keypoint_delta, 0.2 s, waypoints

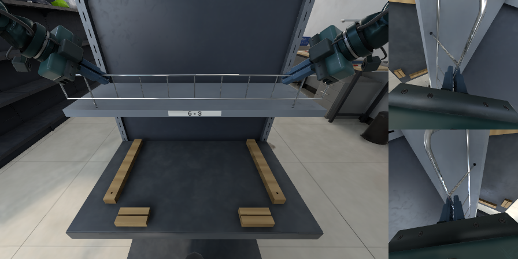R 262 121 429, -44 68 59, -1 65 -76, 4. L -254 121 431, 44 67 59, 0 -66 75, 4. Base. Head 0 34. Camera 528, 0 56 83, 100 0 0

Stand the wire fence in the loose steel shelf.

R501507499498502497498496504 L501506499498504498499498505 B499500500
